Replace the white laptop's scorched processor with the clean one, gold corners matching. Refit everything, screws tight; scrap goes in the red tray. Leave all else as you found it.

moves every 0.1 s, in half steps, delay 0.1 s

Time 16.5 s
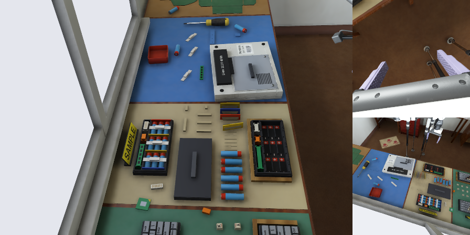C544 R625685472500600501529499596110e622634561

hold
B504498503
B514493510
B528487521
B542481531
B552476538
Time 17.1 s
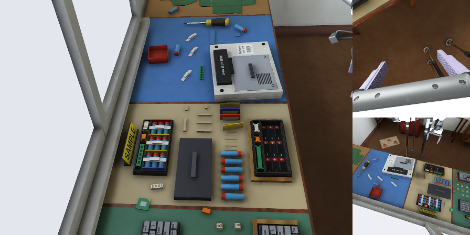C544 R620685472500600501524499597110e612634560

B558474542
B559473544
B555475542
B548478536
B537484527
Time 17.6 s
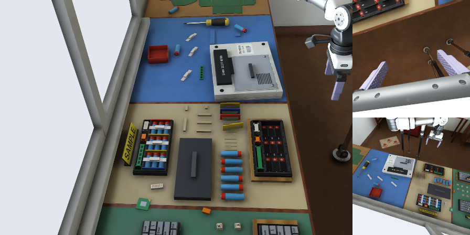C544 R604685471500600501510499599110e584634558

B523490517
hold
hold
hold
hold
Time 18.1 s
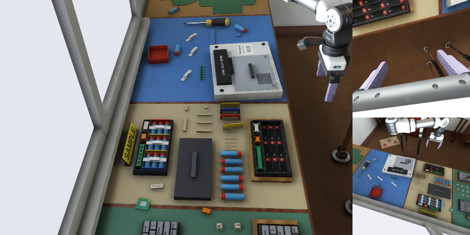C544 R601685470500600501507499600110e578634556

hold
hold
hold
R476504527500516500472
R450508555500532500500
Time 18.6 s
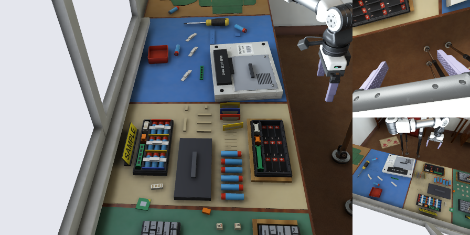C544 R600685471500600501510499599110e579634558

R425512583500548500500
R413514597500554500500
R406516606500558500500
R403516609500558500500
R403516609500558500500
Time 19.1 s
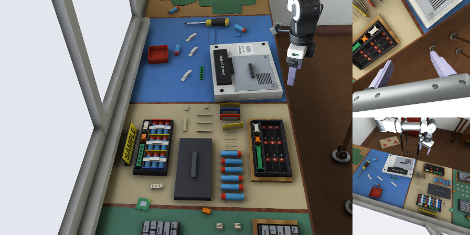C544 R579689495500600500553500585082e585636584

R403516609500558500500
R404516608500560500500
R404516608502560501500e538514560
R403516609502558501500
R404516608502558501500
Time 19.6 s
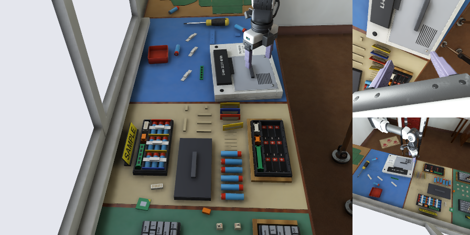C544 R555692522500600500588500548082e595639602

R408516606500558500500
R415514598500556500500
R428512580500550500500
R445510561502542501500
R470506532502526501500
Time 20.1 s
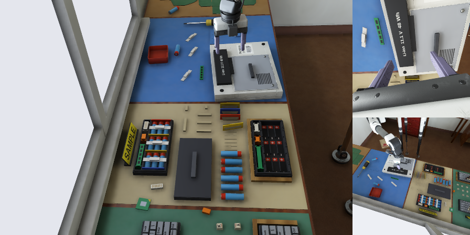C544 R535696544500600499600500504082e599640607

R490502512
hold
hold
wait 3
R500500497
hold
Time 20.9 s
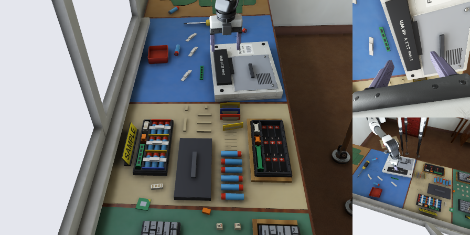C544 R534696546500600500600500500082e599640607

hold
hold
R499528507
R498556514
R499580520
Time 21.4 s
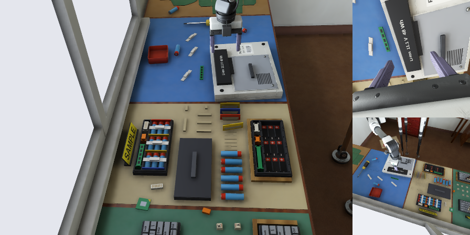C544 R534701547500600500600500500082e600643607

R497580519
R498566514
R501544508
R499522504
hold
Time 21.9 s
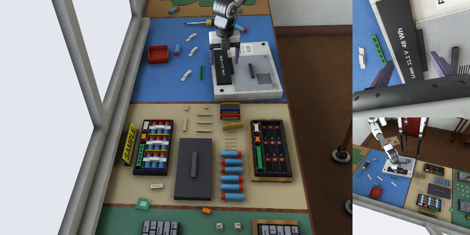C544 R533715550500600500600500500082e601649608

hold
hold
R500506500500502500500
R500512500
R500518500
R498516499
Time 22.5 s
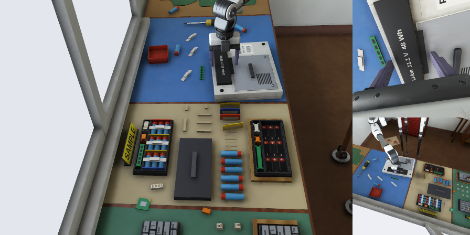C544 R533717550500600500600500499082e601650607

hold
hold
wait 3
R500500500500500500460
R500500500500500500460
R500500500500500500460
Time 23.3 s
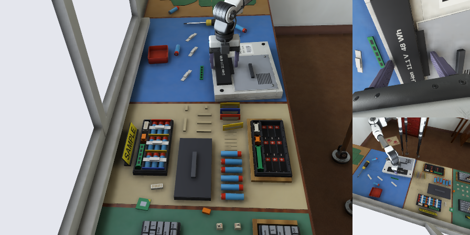C544 R533718550500600500600500499082e601651607

hold
R500500500500500500460
R499500502500500500490
R499498502500500500490e500504500
R499494502500500500490e500502500
R500490500e500500500
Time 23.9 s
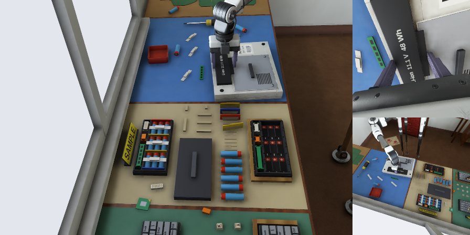C544 R533718550500600500600500499070e601651607

R500486500
hold
R500486500
hold
hold
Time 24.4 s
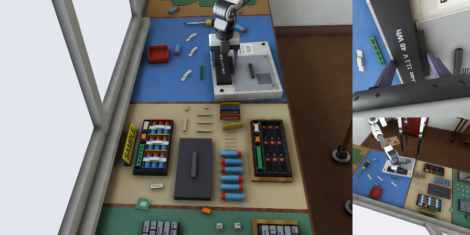C544 R533717550500600500600500499070e601651607

hold
hold
R500488500
R500480500
R499474502
R500474500
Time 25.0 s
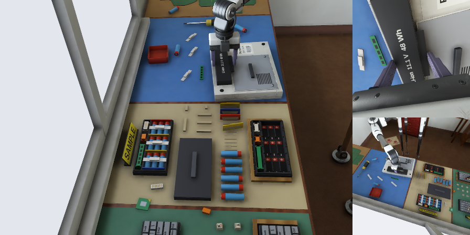C544 R533714550500600500600500499070e601649607

R500482500
hold
hold
R508486512
R519476527500502500500
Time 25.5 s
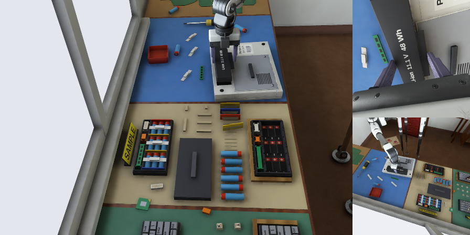C544 R533712550500600500600500499070e601648608

R537474556
R552484577500502500500
R562492593500502500500
R567496597500504500500
R567498600e597506563
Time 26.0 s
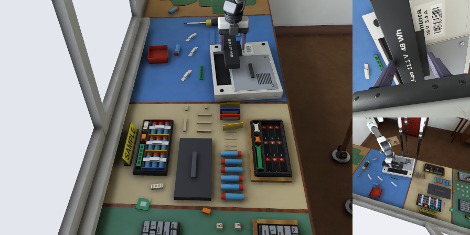C544 R546708569500600500600500497070e618646623

R568498601e598502555
R568498601500502500500e598498548
R570498600e601494542
R570498600500502500500
R568498601501502498500
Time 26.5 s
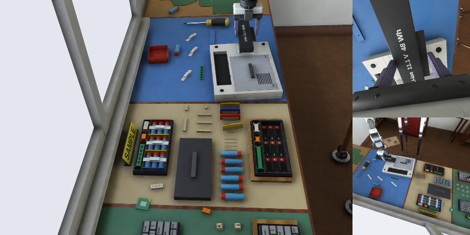C544 R563708594500600500600500495070e643646635

R568496601501504498500
R567498600
R568506599
R563520592500502500500
R549546569e562526498
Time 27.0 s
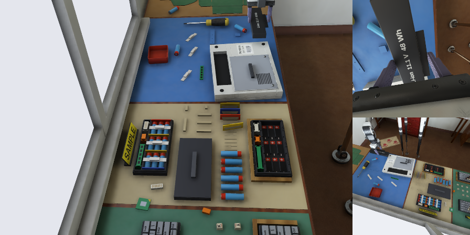C544 R580710618500600500600500493070e667644638

R528568540
R510568516
R503548505
R500526500
R501514498
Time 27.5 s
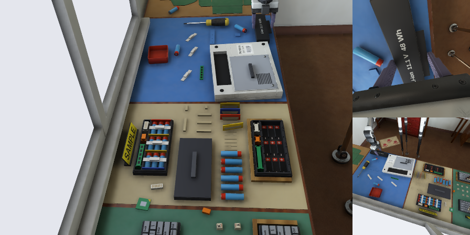C544 R584724624500600500600500492070e671651637

hold
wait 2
R500500500500502500510
R500500500500502500507
hold
hold
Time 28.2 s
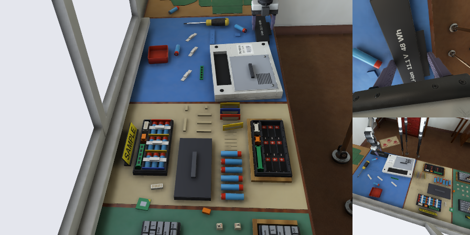C544 R584724623500600500600500492070e671652637

hold
hold
hold
hold
R500494500
R500484500
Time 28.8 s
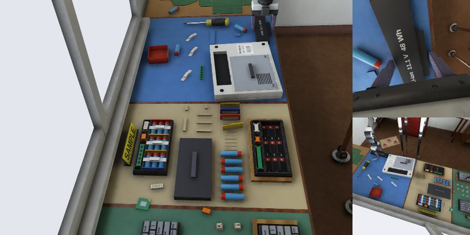C544 R584724623500600500600500492077e671652637

R500480500
R500488500
hold
hold
R498478490500524500460
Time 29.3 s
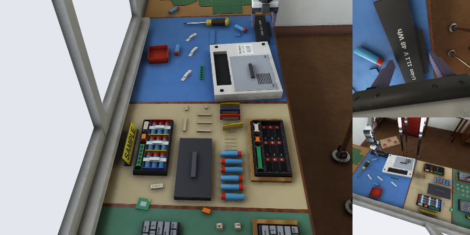C544 R584722623500600500600500492077e671650638

R496458480500550500460
R493454462502578501460
R494470449500594500460e487510499
R491486440499602502460
R491496437499604502469
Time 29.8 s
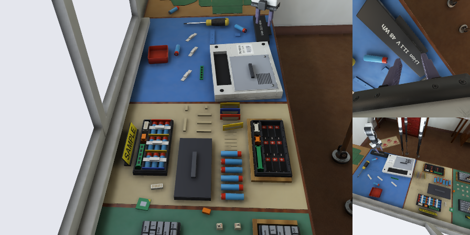C544 R583714614500600500575500433037e669651638

R490498436500604500500
R490498436498606499500
R488500434498606499500e467534492
R491500434500606500500e467538490
R491500434500606500500
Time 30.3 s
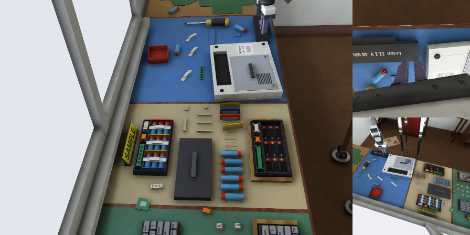C544 R580714598500600500494500400013e661657636

R491500434500606500500
R490502436500606500500
R491502434500604500500
R490500436499604502500e455512488
R491500434499604502500e452504488
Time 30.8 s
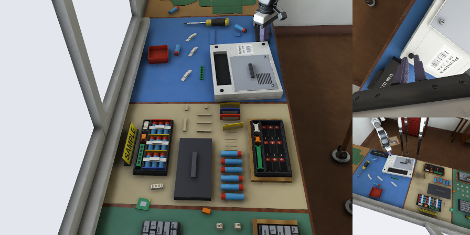C544 R578714581500600500418500442013e651664633

R490500436500606500500e451506487
R491500434498604499500e448498487
R490500436498594499500e448502484
R491502440500580500500
R494510455500556500500
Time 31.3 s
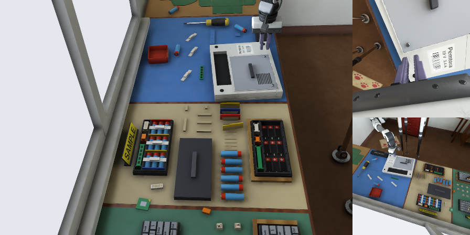C544 R575714566500600500402500521013e638665629

R497516473499530502500
R499514489499512502500
hold
hold
hold
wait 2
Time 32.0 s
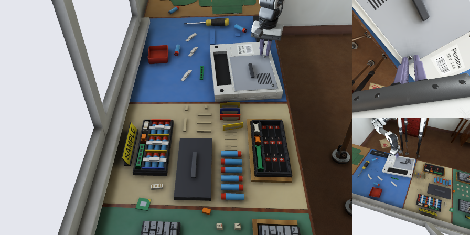C544 R575716562500600500406500534013e636668627

R499500502
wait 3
R503506497500512500500
R504510495500524500500
R505516497501520498500
R503516500
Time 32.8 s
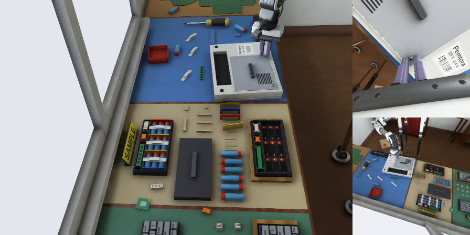C544 R575718562500600500410500544013e637670626

R500512500500502500500
hold
hold
R498502499500500500487
R498498499500492500500
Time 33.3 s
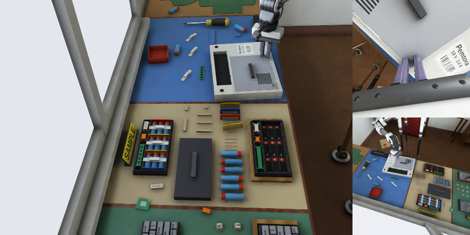C544 R576719562500600500411500545013e637670626

R498498499500450500500
R498498499500402500500
R500498500500374500500
R499498502500370500500e494460510
R497498500502370501500
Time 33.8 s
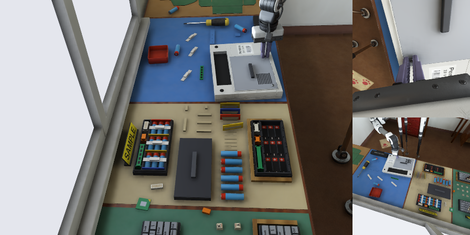C544 R576719561500600500404500471008e635662628

R497498500502368501500
R497498500502368501500
R497498500500368500500e492462506
R497498500500368500500
R496498499500368500500
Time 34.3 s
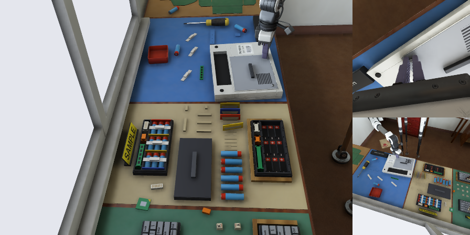C544 R576719562501600500485500401008e633653630

R496498499500368503500e493468502
R496498499500368503500
R496498499499368502500
R496498499500370500500e491474498
R497498497502370501500
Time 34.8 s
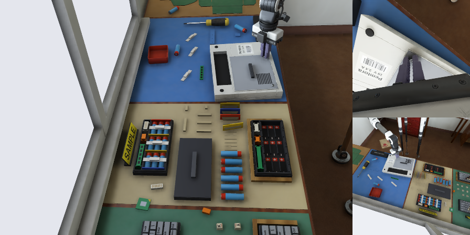C544 R576719562501600500583499444008e631645630

R495498496500368503500
R495498496499368502500e494472500
R497498497500368500500
R497498497500368500500
R497498497500368500500e493480496
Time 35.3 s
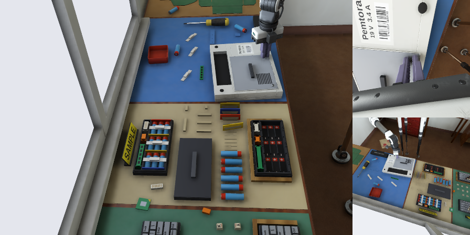C544 R576719562500600500586499551008e629638630

R497498497500368500500
R497498497500368500500
R498498496500368500500e496480499
R497498497500368500500
R497498497500368500500
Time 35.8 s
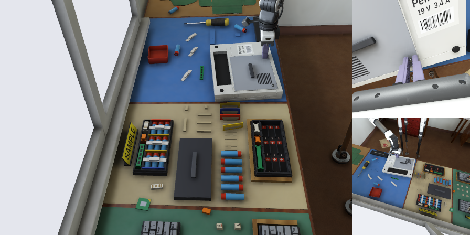C544 R575719562500600500491500600008e628633629

R497498497500378500500e494488495
R497498497500420503500
R498498499500464503500
hold
hold
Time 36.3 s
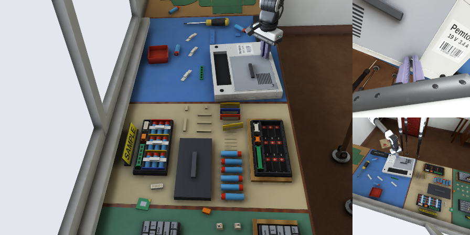C544 R576719562500600500437500578008e627631628

hold
R498498499500502500510
R498498499500502500505
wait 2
R498500499
hold
R500500500500526500500
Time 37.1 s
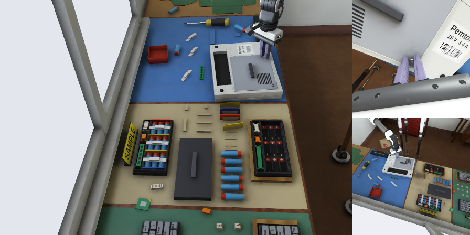C544 R575718561500600500437500578013e627631628

R500500500500574500500
R500500500499612502500
R500500500499626502500
R500500500497628500500
R500500500498630499500e506520505
